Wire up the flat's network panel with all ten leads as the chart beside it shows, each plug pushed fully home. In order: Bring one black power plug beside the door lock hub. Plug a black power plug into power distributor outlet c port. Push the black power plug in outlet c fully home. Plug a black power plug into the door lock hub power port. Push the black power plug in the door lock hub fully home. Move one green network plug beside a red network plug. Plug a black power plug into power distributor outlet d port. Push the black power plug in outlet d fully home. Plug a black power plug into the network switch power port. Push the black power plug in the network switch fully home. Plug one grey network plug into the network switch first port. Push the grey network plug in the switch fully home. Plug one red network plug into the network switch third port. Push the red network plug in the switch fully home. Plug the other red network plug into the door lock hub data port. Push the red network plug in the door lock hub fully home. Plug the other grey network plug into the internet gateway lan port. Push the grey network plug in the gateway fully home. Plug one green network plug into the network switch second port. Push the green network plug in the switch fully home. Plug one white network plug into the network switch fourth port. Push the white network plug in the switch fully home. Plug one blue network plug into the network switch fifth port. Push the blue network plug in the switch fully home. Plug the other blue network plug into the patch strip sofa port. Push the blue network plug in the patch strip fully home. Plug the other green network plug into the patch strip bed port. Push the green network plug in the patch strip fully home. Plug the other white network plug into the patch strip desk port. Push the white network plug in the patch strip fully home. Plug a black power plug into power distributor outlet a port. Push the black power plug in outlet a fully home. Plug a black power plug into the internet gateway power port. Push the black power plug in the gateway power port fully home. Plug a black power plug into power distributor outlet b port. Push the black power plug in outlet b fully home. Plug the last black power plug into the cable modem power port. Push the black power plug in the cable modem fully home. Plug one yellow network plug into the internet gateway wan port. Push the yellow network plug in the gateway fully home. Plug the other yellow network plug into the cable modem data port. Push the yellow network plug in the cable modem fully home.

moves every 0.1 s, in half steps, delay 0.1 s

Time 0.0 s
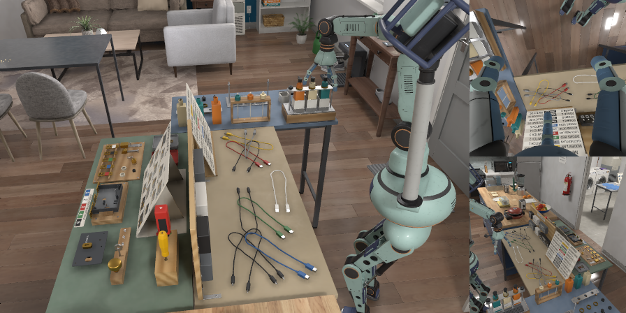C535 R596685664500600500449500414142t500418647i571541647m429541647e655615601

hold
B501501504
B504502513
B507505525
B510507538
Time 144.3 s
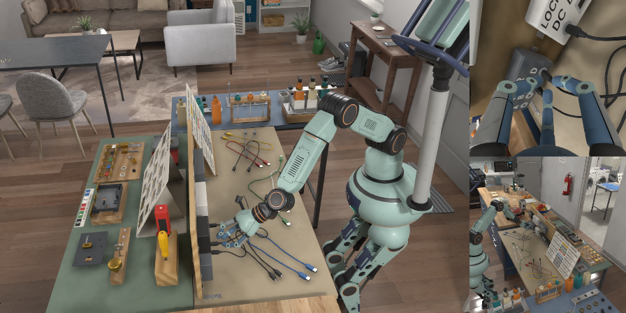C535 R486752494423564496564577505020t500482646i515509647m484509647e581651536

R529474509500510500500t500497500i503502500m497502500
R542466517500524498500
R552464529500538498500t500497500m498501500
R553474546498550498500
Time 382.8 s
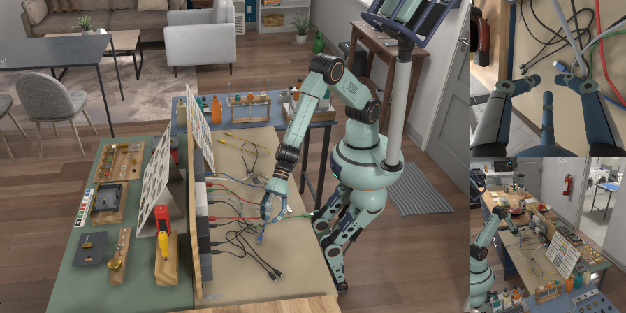C535 R525758520470568433528573562027t500479647i519511647m482511647e581644597

R484524497
R492512501
hold
R500500500
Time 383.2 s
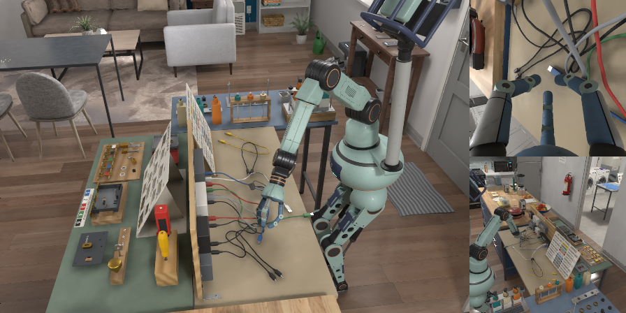C535 R523761520469568434529573562027t500479647i519511647m482511647e579647596

hold
R498502498t500499500m499500500
R490510490500498500500
R483518483500494500500
R481530481502492498500
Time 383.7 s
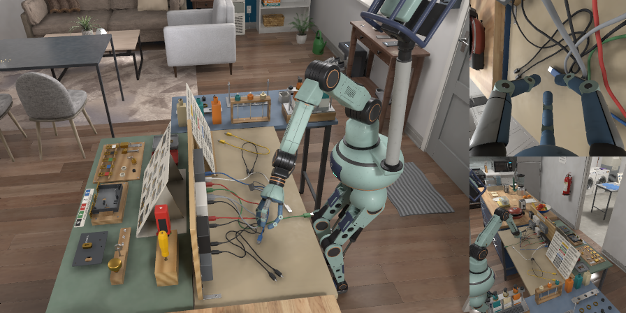C535 R522762519469568434528573562028t500478647i519511647m481511647e578648595

R483536481502492498500
R490534486500494500500
R495530493500494500500
R498522498i501500500
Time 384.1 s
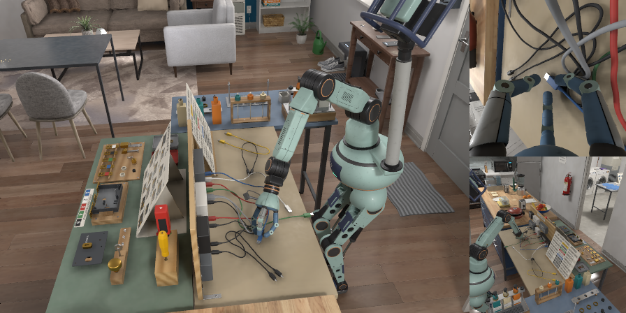C535 R519770515474569433525572564028t500478647i519511647m481511647e573657592

R498514498500498500500
R500510498
Ri501503501m500501500
hold
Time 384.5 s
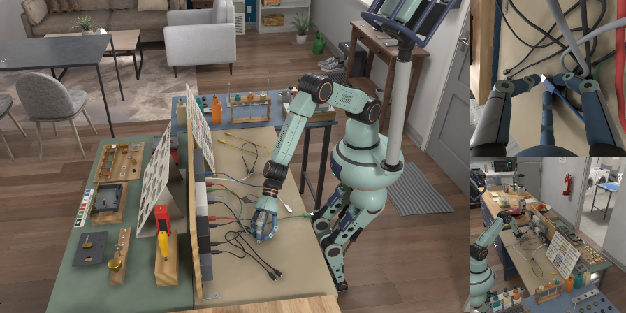C535 R519772514475569432524572565027t500478647i519508646m481510647e572659592

Rt500506500i496501501m505499500
hold
Rt500506499i495500500
Rt500506500i494499500m504498500
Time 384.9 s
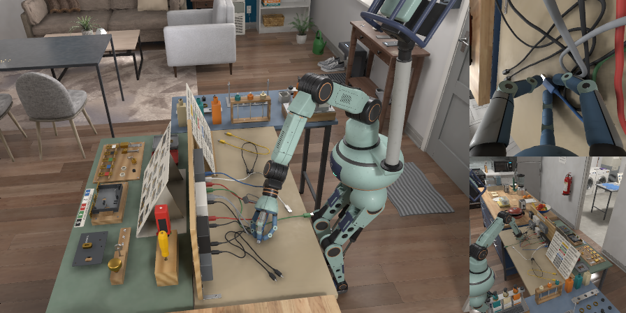C535 R518772514474569432524572565020t500483647i517507647m485508646e572659591

Rt500506500i494500500m504498500
Rt500505500i494500500m504498500
Rt500506500i498502500m500501500
Rt500505500i498502499
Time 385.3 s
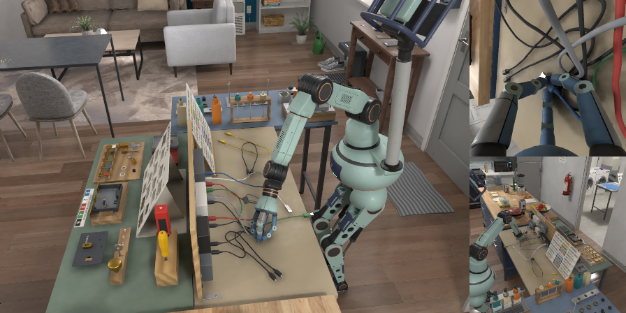C535 R518772514474569432523572565012t500489647i515505648m487507647e572659591

Rt500505500
Rt500503499i493500498m504498499
Rt500506497i488497496m509495496
Rt500506496
Rt500506496i488497495m510495495
Rt500506496i487496494m511495494
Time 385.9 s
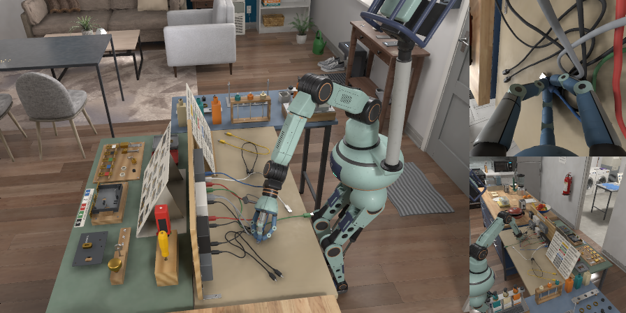C535 R518772514475569432523572565008t500494646i514505647m487507647e572659591

Rt500507497i486496494m512494494
Rt500507496i485495493m513493493
Rt500508496i484495492m514493493
Rt500509495i483494491m515493492
R504498499i482494491m516492491
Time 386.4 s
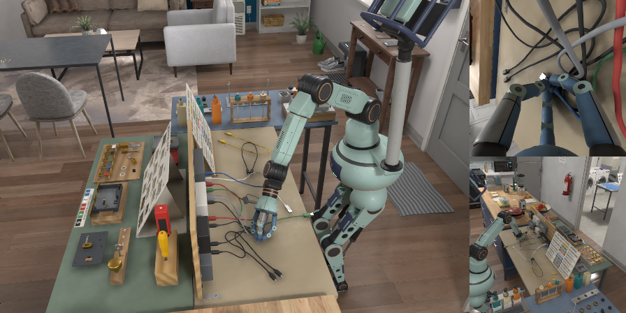C535 R518772514475569432524572565006t500495645i514504647m488506647e572659591

R506492499t500510494i481493490m517491490
R513486498t500510494i480493489m518491489
R519480497t500511494i479492488m519490489
R529474495
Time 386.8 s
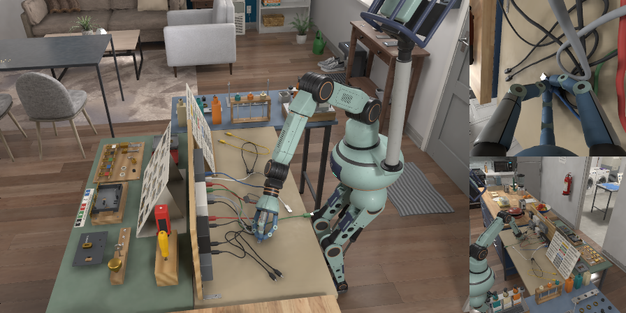C535 R520771514475569432524572565005t500497644i513504647m488506647e573657592

R539470495
R544470493
R540474493
R529482495
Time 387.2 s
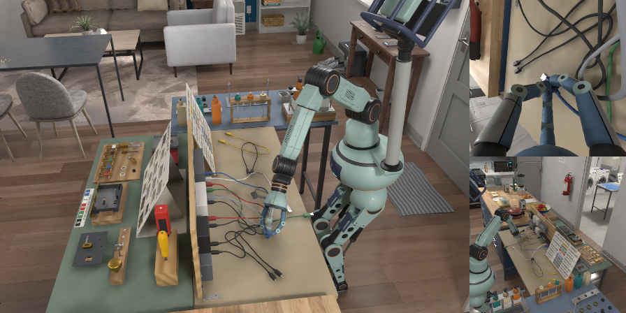C535 R529764513475569432524572565004t500498644i513504647m488506647e580649592

R521488495
R513494498
hold
hold
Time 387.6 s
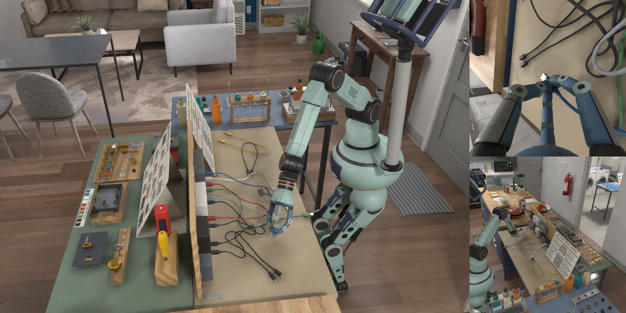C535 R533761512475569432524572565004t500498644i513504647m488506647e582647592

hold
hold
hold
hold
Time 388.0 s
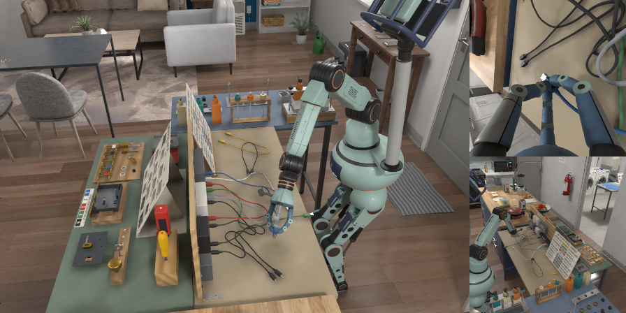C535 R533761512475569432524572565004t500498644i513504647m488506647e582647592

hold
hold
hold
hold
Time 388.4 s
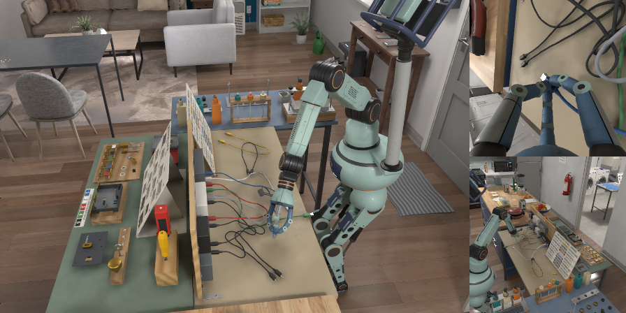C535 R533761512475569432524572565004t500498644i513504647m488506647e582647592

hold
hold
hold
R504510499
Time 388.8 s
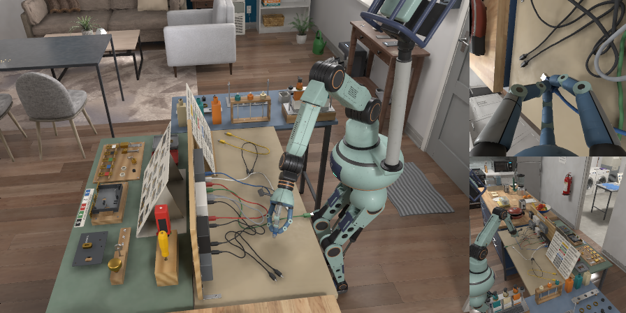C535 R533761512475569432524572565004t500498644i513504647m488506647e582647592

R511522498
R515532496
R515534496
R511530498
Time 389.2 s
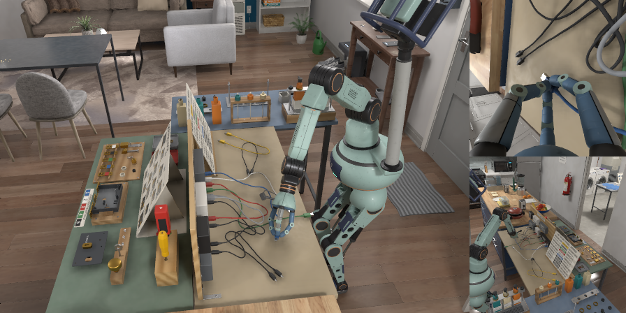C535 R535766511475569432524572565004t500498644i513504647m488506647e581649590

R506526499
R502518500
R502512500t500507496i484494492m515492492
Rt500502499i494498498m505497498
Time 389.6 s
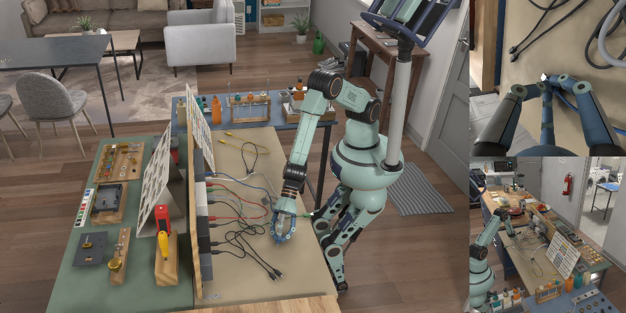C535 R536771511475569432524572565004t500498644i513504647m488506647e580653588

R500502500t500499500i501501500m499500500
Rt500497500i502501500m497501500
Rt500495500i504502499m496502499
Rt500481501i509507499m490507499
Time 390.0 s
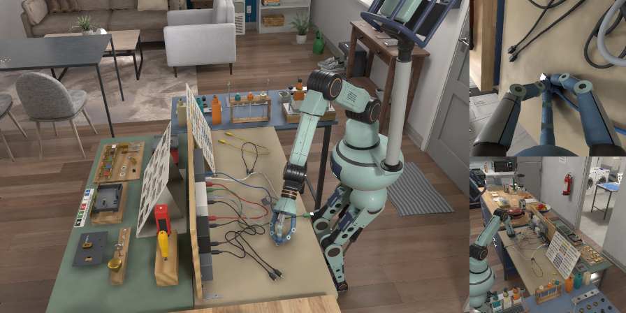C535 R536772511475569432524572565009t500496645i516505648m486507647e579653588

Ri507507499m492506499
Rt500488501i503505500m496503500
Ri498501500m499501501
Ri497500500m501501501
